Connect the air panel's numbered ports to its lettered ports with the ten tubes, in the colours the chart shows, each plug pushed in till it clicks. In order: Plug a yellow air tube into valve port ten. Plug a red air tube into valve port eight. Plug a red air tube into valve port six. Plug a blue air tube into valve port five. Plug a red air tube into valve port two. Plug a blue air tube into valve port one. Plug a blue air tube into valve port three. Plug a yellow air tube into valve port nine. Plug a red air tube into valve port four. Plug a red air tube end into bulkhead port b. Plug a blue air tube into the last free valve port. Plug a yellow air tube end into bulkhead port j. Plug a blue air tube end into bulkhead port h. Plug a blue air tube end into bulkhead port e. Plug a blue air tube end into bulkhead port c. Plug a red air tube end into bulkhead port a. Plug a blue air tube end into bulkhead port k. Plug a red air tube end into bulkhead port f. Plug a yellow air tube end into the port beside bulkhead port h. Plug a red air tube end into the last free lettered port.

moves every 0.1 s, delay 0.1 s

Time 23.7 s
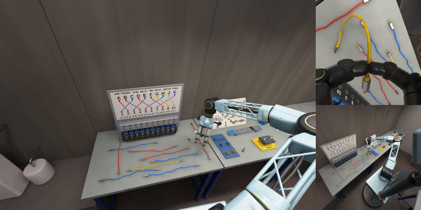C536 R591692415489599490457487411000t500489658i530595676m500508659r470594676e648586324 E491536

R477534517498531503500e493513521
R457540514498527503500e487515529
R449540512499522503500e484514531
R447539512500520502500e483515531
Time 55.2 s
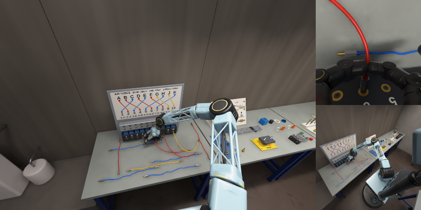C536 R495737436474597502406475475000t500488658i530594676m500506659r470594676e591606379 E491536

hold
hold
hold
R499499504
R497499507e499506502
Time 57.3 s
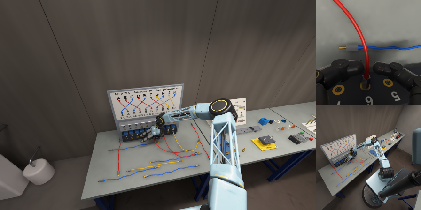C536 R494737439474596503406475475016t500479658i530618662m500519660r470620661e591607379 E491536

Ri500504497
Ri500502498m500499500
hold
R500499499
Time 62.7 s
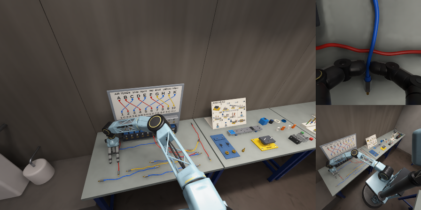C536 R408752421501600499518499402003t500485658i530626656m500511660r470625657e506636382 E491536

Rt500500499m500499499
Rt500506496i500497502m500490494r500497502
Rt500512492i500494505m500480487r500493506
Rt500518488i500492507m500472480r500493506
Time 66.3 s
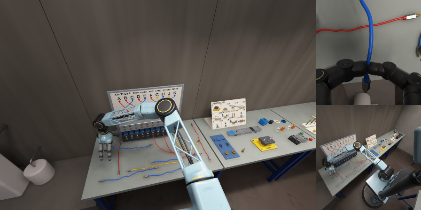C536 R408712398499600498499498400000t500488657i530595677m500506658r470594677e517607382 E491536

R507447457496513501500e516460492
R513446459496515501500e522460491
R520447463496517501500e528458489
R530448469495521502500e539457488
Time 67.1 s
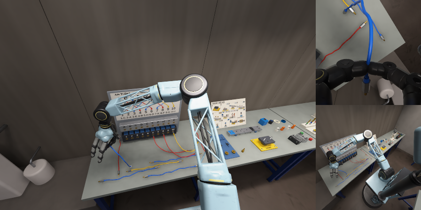C536 R429670372489599494447489416000t500488657i530595677m500506659r470594677e544569372 E491536

R553483506496523503500e557476478
R553493511497523503500e555481478
R554508519497523504500
R553523526498521504500
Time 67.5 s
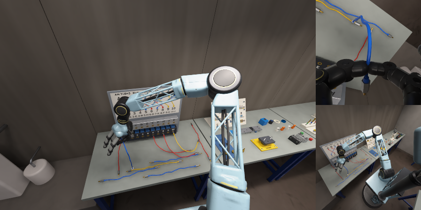C536 R450664375481598495422482440000t500488657i530595677m500507659r470594677e568557362 E491536

R547537530498517503500e534508496
R537546532499513502500e522517506
R529552533500510501500e513523513
R524554532500507501500e507526516
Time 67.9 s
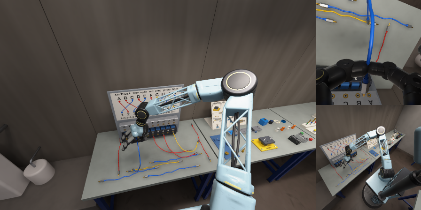C536 R469681388476597498411477461000t500488657i530595677m500507659r470594677e584560360 E491536

R521555531500506501500e504530519
R519556533501505500500e502532520
R517556534501505500500e500535520
R516556535501504501500e500537519
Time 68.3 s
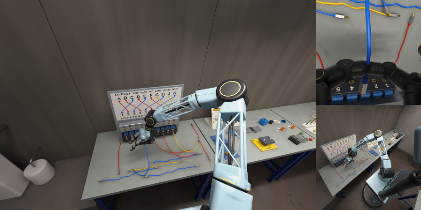C536 R478706401475597499408476469000t500488657i530595677m500507659r470594677e586574368 E491536

R515555537502504501500e499538518
R513552538502504500500e498541518
R508545537501503500500e496539516
R504535534501502500500e494532513
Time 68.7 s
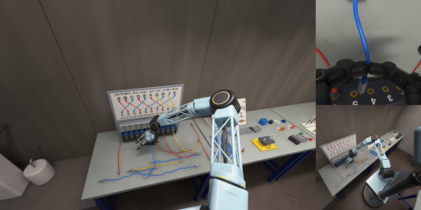C536 R484728417474597501407475474000t500488657i530595677m500507659r470594677e587591376 E491536

R501522526e493522509
R499511516502501500500e495512505
R498504507e496503502
hold
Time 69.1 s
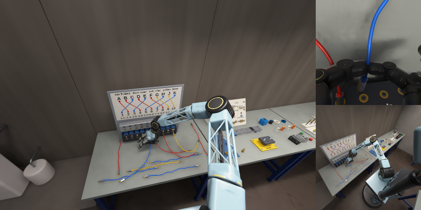C536 R484737426474597502406475476000t500488657i530595677m500507659r470594677e586603380 E491536

hold
hold
hold
R497500504500499500500
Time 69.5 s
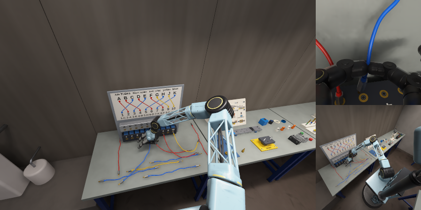C536 R484737426474597503406475476000t500488657i530595677m500507659r470594677e585603380 E491536

R494500508500498500500
R493500510500498500500
R493500509500498500500
R494501508
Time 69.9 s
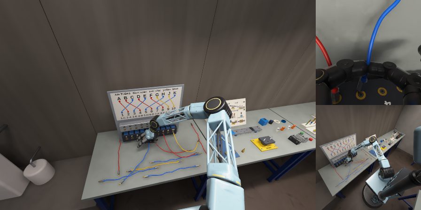C536 R482737430474597502407475474000t500488657i530595677m500507659r470594677e584605381 E491536

R496503508
R498504507
R499502506
R502500504
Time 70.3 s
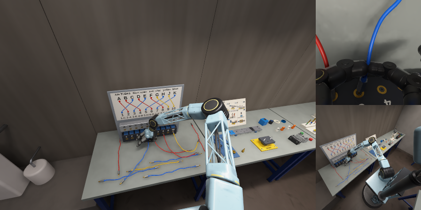C536 R480739433474597502407475473000t500488657i530595677m500507659r470594677e582608382 E491536

R505499503
R508498504500501500500
R508498504
R505498503500501500500
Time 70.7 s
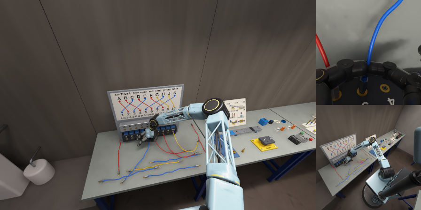C536 R482738434474597502407475473000t500489657i530595677m500507659r470594677e582608382 E491536

hold
hold
hold
R499500504
R498501507
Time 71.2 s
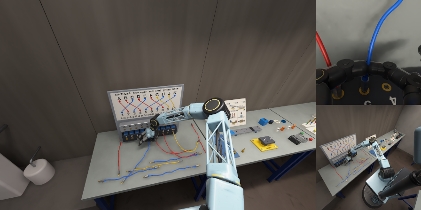C536 R483738434474597502407475474000t500489657i530595677m500507659r470594677e583607382 E491536

R497501510
R497500512e499509502
R498499513
R499499515
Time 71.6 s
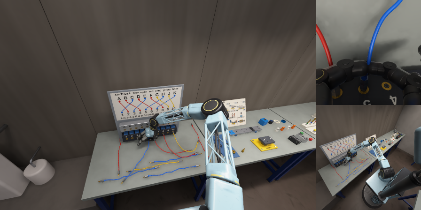C536 R481738436474597502407475474000t500489657i530595677m500507659r470594677e582609383 E491536

R499499514
R499500514
R500500512
hold
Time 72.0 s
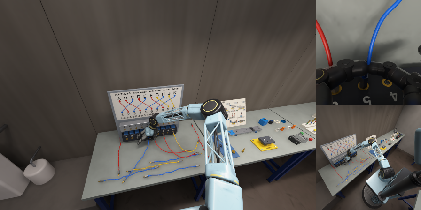C536 R481738438474597502406476475000t500489657i530595677m500507659r470594677e581610384 E491536

hold
hold
hold
hold
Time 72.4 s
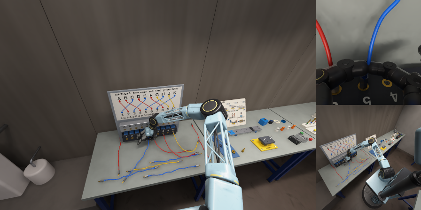C536 R481738438474597502406476475000t500489657i530595677m500507659r470594677e581610384 E491536

Rm500475483
R501499509t500514491i500502499m500477485r500502499
R502499505t500505495i500513493m500490492r500513493
R502499501t500494500i500523486m500506499r500522487
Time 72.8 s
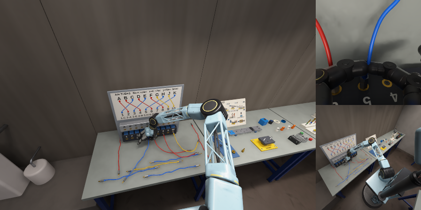C536 R481738438474597503406476475000t500489657i530595677m500507659r470595677e581609384 E491536

R503499499t500489502i500519488m500513501
R503500499t500489501i500516489m500513502r500516489
R503500499t500490501i500511491m500510502r500512490
R503500498t500491501m500504501
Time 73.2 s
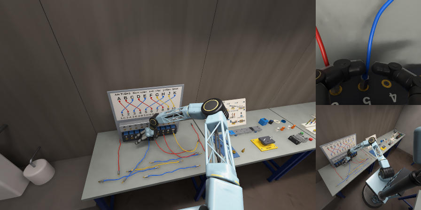C536 R481738436474597503407475474011t500483657i530617663m500517659r470616664e582608383 E491536

Rt500491501i500503497m500500501
Rt500492502i500503497m500498500
R504501500t500492503i500503497
hold
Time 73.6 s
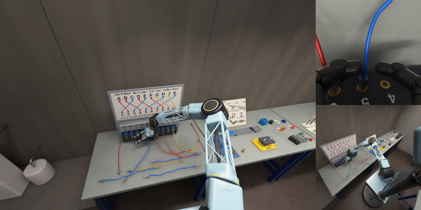C536 R481738436474597502407475473019t500479656i530621661m500520660r470624657e582608383 E491536

hold
R504494497500502500500i500503497
R502487492500505500500i500503497
R497481482499513500500t500495502i500503497e496471494
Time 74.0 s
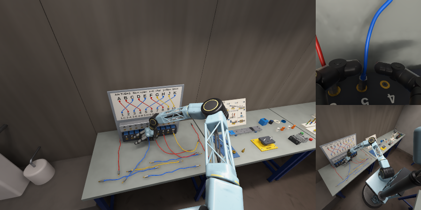C536 R481737435474597502407476474020t500477658i530619662m500520660r470625657e582607382 E491536

R489480473499520499500i500503497e483458492
R484483470499523498500t500503500e470453492
R482490471499524498500t500505499e462457492
R483494473499524498500t500505499e458463492
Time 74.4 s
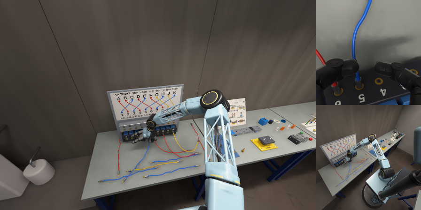C536 R477730426477597508403477499024t500473659i530616664m500520660r470625656e575591379 E491536

R484497473498524498500i500506495
R483498474498525498500t500502499
R482500474498525498500
R481500474497526498500i500505496
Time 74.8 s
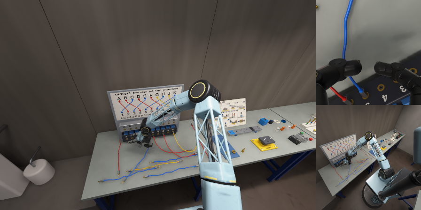C536 R471728415484598514408480534019t500477658i530617664m500520660r470625656e556576376 E491536

R481501474497528498500i500505496e458488492
R480500475497530498500i500505496
R477500474497532499500i500504496
R475499474497534499500
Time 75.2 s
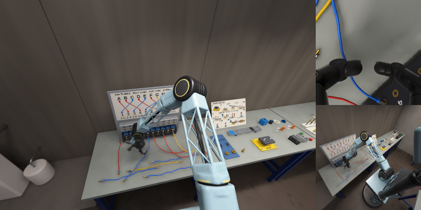C536 R463728404492599515430484570019t500478658i530622660m500520660r470625656e537570371 E491536

R475500474496536499500e463498491
R476499477496536499500e469500493
R476498479496536500500e471500492
R476498480496536501500e473500492
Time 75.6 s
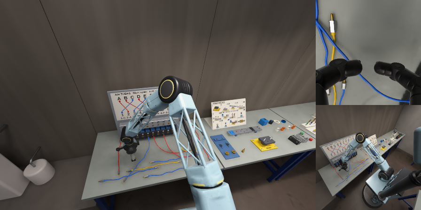C536 R453728394501599512475489596019t500478658i530624657m500520660r470625656e521568367 E491536

R476498481497536501500e476501492
R477498483497536502500
R477497483497536502500
R477496484497536503500
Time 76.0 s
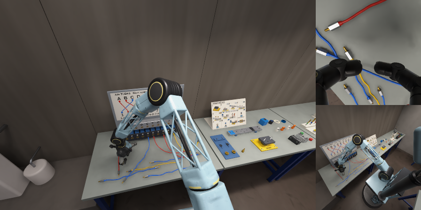C536 R442727385504600506529493595019t500478658i530624657m500520660r470625656e510568363 E491536

R477497485497536503500e482498490
R478497486498534503500e483498490
R480497488499531503500e484497490
R483497489499526503500e486496490
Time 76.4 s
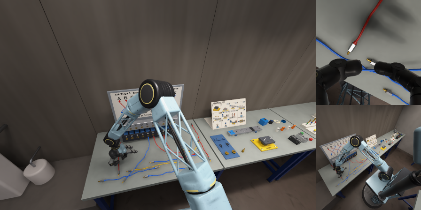C536 R432726379502600501574498567019t500478658i530624657m500520660r470625656e501566358 E491536

R489499492499518502500
R495499497499510501500
R498499499
hold
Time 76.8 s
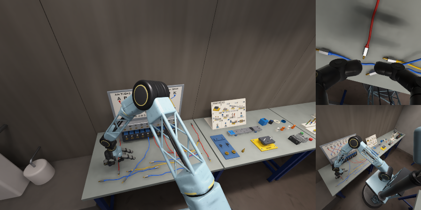C536 R427725375500600500591501542019t500478658i530624657m500520660r470625656e497565355 E491536

hold
R500507501501500500500
R499515503
R498527505
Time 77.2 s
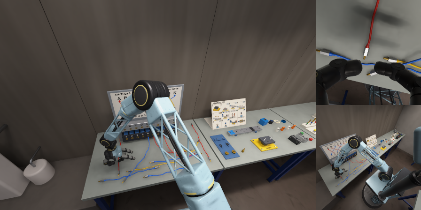C536 R427726376499600500591501542019t500478658i530624657m500520660r470625656e496566355 E491536

R498537507e487528511
R499542507e486532512
R499541506e485531509
R499535503e486526506
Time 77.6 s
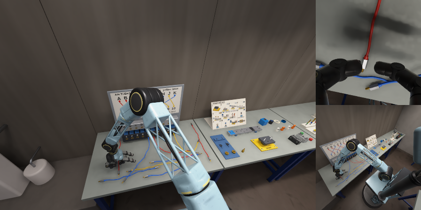C536 R426741378500600500591500542019t500478658i530624657m500520660r470625656e491577359 E491536

R499527502e488520503
R500518501e492512501
R500511500e495507500
Re498503500
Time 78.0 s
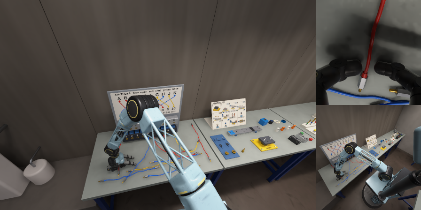C536 R426753379500600500591500542019t500478658i530624657m500520660r470625656e486586362 E491536

Rm500501501
hold
Rt500500501
Rt500501501m500500501
Rt500504501m500496501
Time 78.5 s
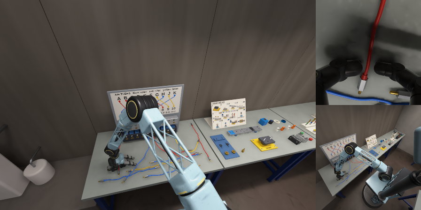C536 R426754379500600500591500542018t500478657i530624657m500519659r470625656e485587362 E491536

hold
Rt500504501m500496501
Rt500504501m500496501
Rt500503500m500496500
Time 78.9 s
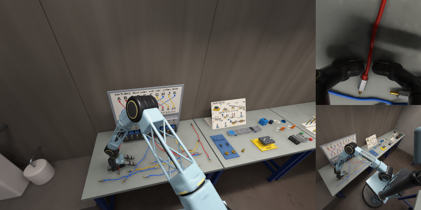C536 R425754379499600500591500542010t500482658i530624657m500516659r470625656e486586362 E491536

Rt500503500m500496500
Rt500504500m500496501
Rm500496501
Rt500504501m500496501
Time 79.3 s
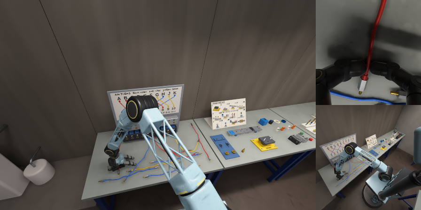C536 R425754379499600500591501542003t500485658i530624657m500512659r470625656e486587362 E491536

R501503500t500504500m500495500
Rt500500499m500499500
Rt500506496i500497503m500489494r500497503
Rt500512492i500493506m500480487r500495505
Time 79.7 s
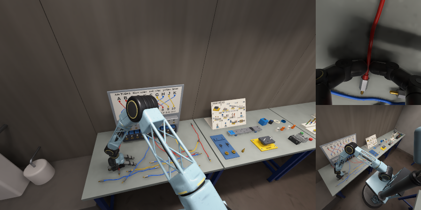C536 R426753379499600500591500542002t500486658i530624657m500511660r470625656e486586362 E491536

Rt500517489i500493506m500474482r500493506
Ri500492506r500492506
Rm500477484r500492506
Rt500515491i500492506r500492506
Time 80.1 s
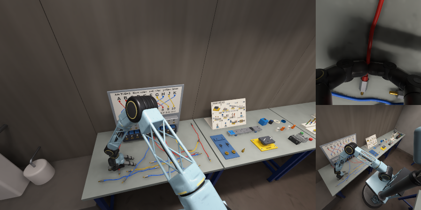C536 R426754380501600501591499542000t500488656i530620661m500507658r470621660e485587361 E491536

Ri500492506r500492506
hold
R499500499i500492506r500492506
R499498499m500476484
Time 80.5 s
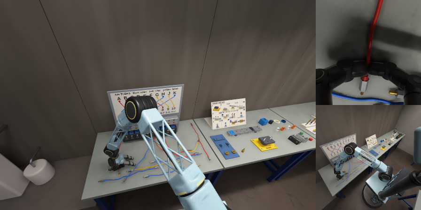C536 R426754380501600501591498542000t500489657i530618662m500507658r470619662e484586361 E491536

R500493499t500516490i500492506r500492506
R500488500i500492505r500492505
R500484500i500492505m500476483r500492505
R501483500i500492505r500492505
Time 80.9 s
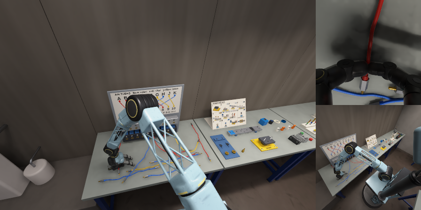C536 R426750379500600501591500542000t500489657i530609669m500507659r470610668e486584360 E491536

R501484499i500492505r500492505
R500487500i500492505r500492505
R500493500i500493503r500491504
Rr500493503
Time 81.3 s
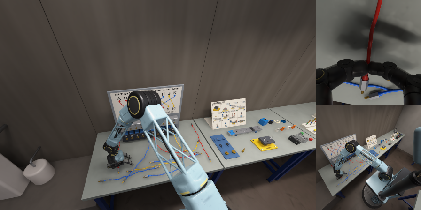C536 R426744379499600500591500542000t500489657i530600674m500507659r470601673e488579360 E491536

Ri500497501r500495502
Ri500497501
R499498499i500498501
R496493498500498499500e502497500
R491487494500493499500
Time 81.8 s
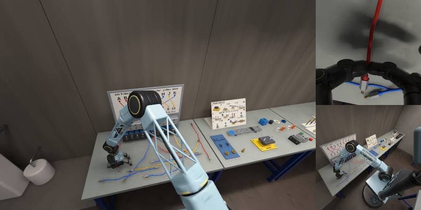C536 R426744379499600500591500542000t500489657i530595676m500507659r470595676e489579359 E491536

R479482487501483498500
R466480478501473498500
R458481472501467497500e484503491
R456484471501464496500e481508491
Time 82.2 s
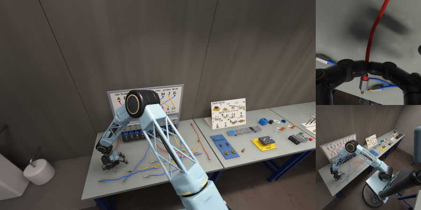C536 R417737374501600501578498562000t500489657i530595676m500507659r470595676e487577357 E491536

R455485471502463497500e478509489
R455487471503463498500e477509488
R462489475503463498500
R471491482503463498500
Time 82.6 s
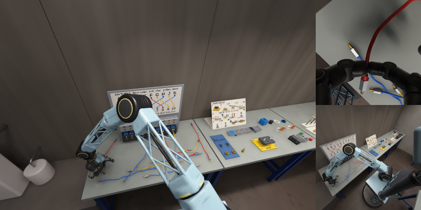C536 R398730362504600506534493594000t500489657i530595676m500507659r470595676e478581353 E491536

R482492491503464499500
R492494497503464499500e503501503
R503496506504463500500e513498509
R513498514504463501500e521494513
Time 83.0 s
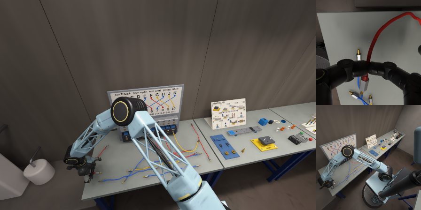C536 R389727357503599512479489597000t500489657i530595676m500507659r470595676e475582351 E491536

R524499522503463501500e530491518
R534500530503464501500e539491523
R544502537503465502500e549492527
R550503541502467502500e556495529
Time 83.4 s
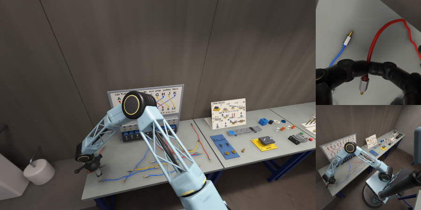C536 R398727366494599516431484571000t500489657i530595676m500507659r470595676e487579358 E491536

R553504542502469502500e559498528
R552505543502472502500e560503527
R548505541501475502500e560508525
R544506540501477501500e559514524
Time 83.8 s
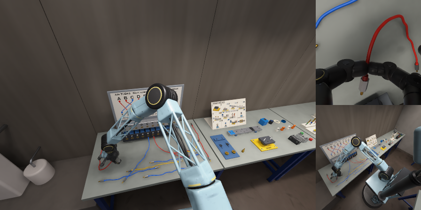C536 R419728383484598514407480531000t500489657i530595676m500507659r470595676e511578370 E491536

R541507539501478501500e558520522
R537507540501479502500e557525520
R535508539500480502500t500518488m500475482e556530518
R531510541500482502500e550534516
